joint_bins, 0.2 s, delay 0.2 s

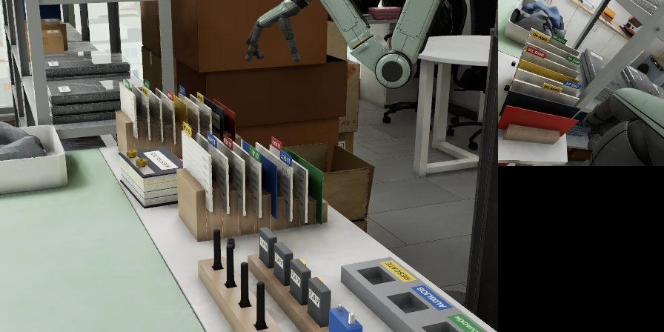R joints 14 11 133 9 -107 -9, 542 -65 256, 0 0 -100, 100 0 0, 101, tips 19 -13 148, 24 125 149, 5 90 143, -17 101 145. Torso joints 710. Base. Camera 286 1945 583, 15 -94 -31, -99 -16 -1

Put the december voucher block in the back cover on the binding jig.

128 128 128 128 128 128 183 128 128 128 128 128 128 128 128 128 129 126 127 128 128 128 128
